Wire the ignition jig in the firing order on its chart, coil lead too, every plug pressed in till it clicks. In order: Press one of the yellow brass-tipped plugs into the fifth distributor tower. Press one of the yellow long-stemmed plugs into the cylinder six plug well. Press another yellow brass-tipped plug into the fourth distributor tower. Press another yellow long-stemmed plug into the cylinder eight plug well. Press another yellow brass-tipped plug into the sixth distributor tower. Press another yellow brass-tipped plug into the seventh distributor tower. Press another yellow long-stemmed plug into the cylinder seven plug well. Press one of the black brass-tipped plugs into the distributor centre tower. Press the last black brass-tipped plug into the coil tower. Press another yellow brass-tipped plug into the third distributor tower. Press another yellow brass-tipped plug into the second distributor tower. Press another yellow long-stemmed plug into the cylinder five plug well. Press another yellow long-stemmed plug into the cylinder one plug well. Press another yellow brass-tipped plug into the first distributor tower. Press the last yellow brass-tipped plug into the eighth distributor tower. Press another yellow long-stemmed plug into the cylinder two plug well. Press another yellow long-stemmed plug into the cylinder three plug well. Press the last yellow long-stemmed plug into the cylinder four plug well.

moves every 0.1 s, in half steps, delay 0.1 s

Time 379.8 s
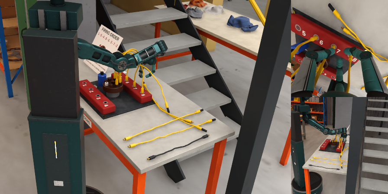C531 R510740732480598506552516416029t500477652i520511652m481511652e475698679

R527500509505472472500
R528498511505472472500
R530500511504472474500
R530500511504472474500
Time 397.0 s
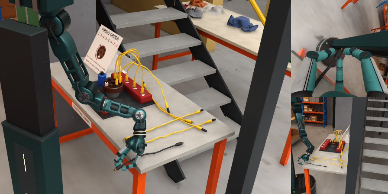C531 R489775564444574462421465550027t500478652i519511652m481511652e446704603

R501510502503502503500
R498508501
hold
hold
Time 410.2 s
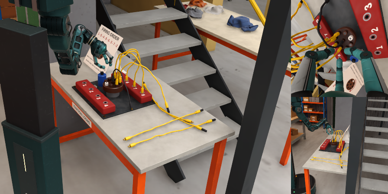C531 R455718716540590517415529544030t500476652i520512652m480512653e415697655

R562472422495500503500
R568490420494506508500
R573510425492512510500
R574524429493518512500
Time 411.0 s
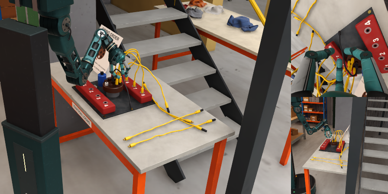C531 R481721685528596505419521555030t500476652i520512652m480512653e427703641

R529550412503526512500
R523552413505526511500
R515550424504524509500
R510544435504522509500
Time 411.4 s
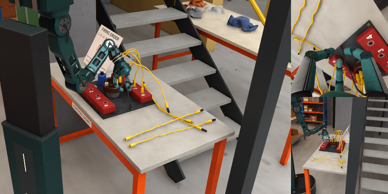C531 R487732667520598504429512569030t500476652i520512652m480512653e429706630

R506532451503518505500
R505522464501514504500
R503512481501508502500
hold
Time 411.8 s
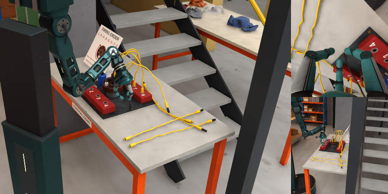C531 R488738658517599504437508577030t500476652i520512652m480512653e427708624

hold
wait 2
B501500501
B510500506
B524500516
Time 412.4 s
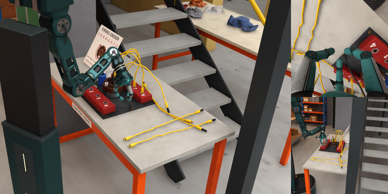C531 R488738657517599504437507577030t500476652i520512652m480512653e427708623

R502502506 B538501525
B543501528
B538501524
B523500514
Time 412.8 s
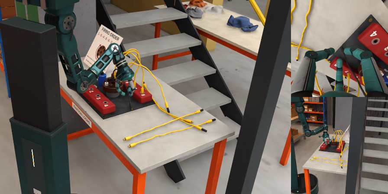C531 R490738674516599505433507574030t500476652i520512652m480512653e431708636

hold
hold
hold
hold
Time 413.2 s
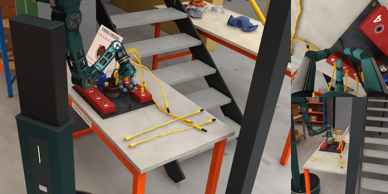C531 R491739682516599505431508572030t500476652i520512652m480512653e433708642

hold
hold
hold
hold
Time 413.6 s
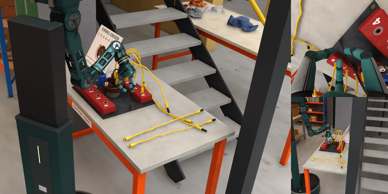C531 R491739682516599505431508572030t500476652i520512652m480512653e432708642

hold
hold
R503516503
R506530507
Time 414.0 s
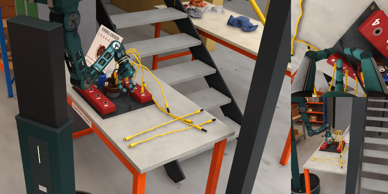C531 R490738681516599506431507572030t500476652i520512652m480512653e432708642

R507538502
R504532499
R501520498
R501508498
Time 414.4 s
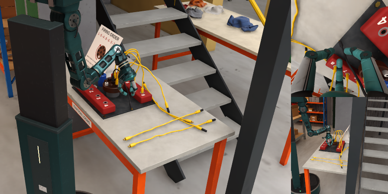C531 R492745682516599505431508572030t500476652i520512652m480512653e432708641

hold
R501502502
hold
hold
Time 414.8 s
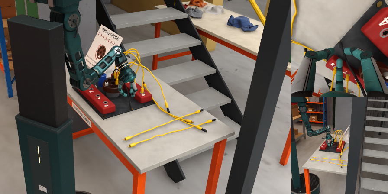C531 R492746682516599505431508572030t500476652i520512652m480512653e432708641

R502510499499502502500
R506524500497504505500
R511540501494506508500
R514548505492506510500
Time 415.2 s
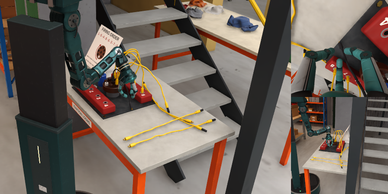C531 R492748682515599504432507573030t500476652i520512652m480512653e433708641

R516548504492506510500
R513544503494504510500
R505536505496504507500
R498528507
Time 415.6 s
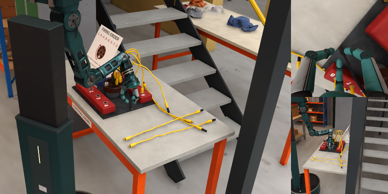C531 R495758682507600498434506575030t500476652i520512652m480512653e437707645

R494520508
R494516508
R496512507
R497508505
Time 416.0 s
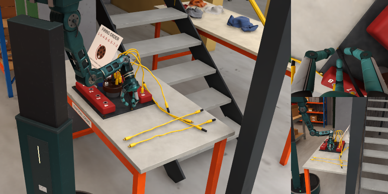C531 R494763684506600497435506576030t500476652i520512652m480512653e438706647

R499504504
R499502502
hold
hold
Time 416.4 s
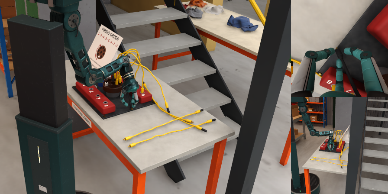C531 R494764684506600497435506576030t500476652i520512652m480512653e438706648

Rt500502500i498499500m503498500
Rt500508500i493496500m505497500
Rt500510500i491495500
Rt500504500i496498500m505497500
Rt500504500i496498500m505497500
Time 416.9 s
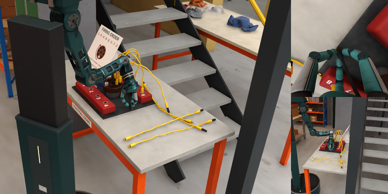C531 R494764684506600497435506576017t500484652i514508653m484509653e438706647

Rt500503499i496498498m504497498
Rt500508497i490494495m509495495
Rt500510495i486492492m513493492
Rt500510495i486492492
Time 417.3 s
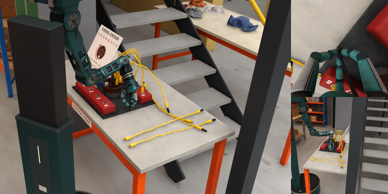C531 R494764684506600497435506576012t500486652i513507652m487507652e438706647

Rt500510495
Ri486492492m512493493
Rt500511494i485492491m513492492
hold
Rt500514492i482489488m517490489
R500496500506506498500t500520489i475485482m524486483
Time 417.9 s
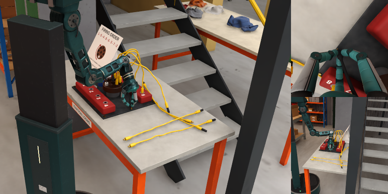C531 R494764684506600497435506576011t500487651i512507652m488507651e438706647

R498494501512514497500t500521488i473485480m525485482
R492492500519520495500t500521487i473484479m526485481
R486490502523526494500i472484478m526485480
R483488505526528495500t500522486i471484478m527485480
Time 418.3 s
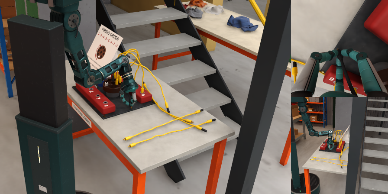C531 R493763685509599507443500582010t500487651i512507651m488507651e436707645

R479488508526528497500i471483477m527485479
R473488509528528497500
R468488511528528497500t500523485i470483476m528484478
R464486514526526497500i469483475m529484478
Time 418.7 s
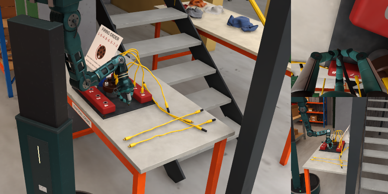C531 R488760687515596523461484591010t500488651i512507651m488507651e432709640

R461484516527526499500
R459482517529528499500
R457480517529528499500
R456478520527526499500
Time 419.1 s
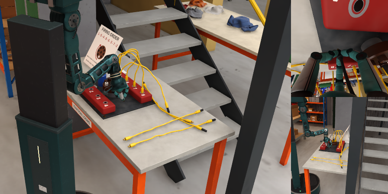C531 R480757691523590538479467592009t500488651i512507651m488507651e426710633

R456476520527526501500
R456474520529526501500
R456470520529528501500
R453468518528528503500
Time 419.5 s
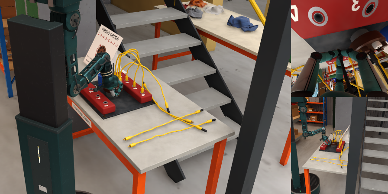C531 R471751695531581550496449586009t500488651i512507651m488507651e421711627

R453468517528528503500
R454466514528526505500
R456464514526526506500
R455464510527528507500
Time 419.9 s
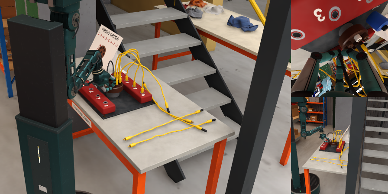C531 R462744698540571557513433573009t500488651i512507651m488507651e418710620

R455464510525528510500
R456462507526528512500
R456460507524528512500
R458462505524528512500
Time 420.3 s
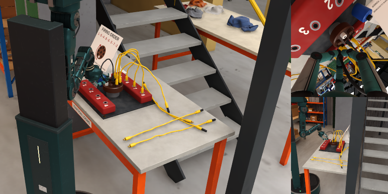C531 R453736700548564560532423556009t500488651i512507651m488507651e418710616

R460466506522528515500
R463470510521528517500i469483475m529485478
R464476514518528520500
R466484521514528521500
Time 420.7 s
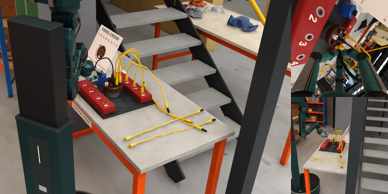C531 R445729702554560559550421536009t500488651i512507651m488507651e419710615

R470492528510530522500i469483475m529485479
R476500542506532521500i469483475m529485479
R483508554504532522500i469483475m529485479
R489514567499532521500i469483475m529485479
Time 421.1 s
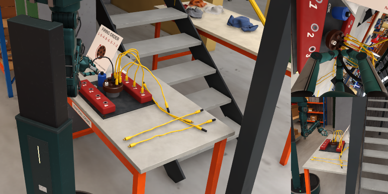C531 R439728708557565550567428518009t500488651i512507651m488507651e420711623

R496518571495532522500i469483475m529485479
R502518578493530522500i469483475m529485479
R509516580493530522500i469483475m529485479
R513512581493530520500i469483475m529485479
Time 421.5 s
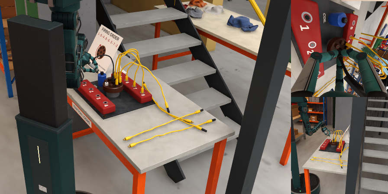C531 R438732723556575535580440503009t500488651i512507651m488507651e420709642

R515508581491530521500i469483475m529485479
R516504576492530523500i469483475m529485479
R515504573494530524500i469483475m529485479
R515504564494530524500i469483475m529485479
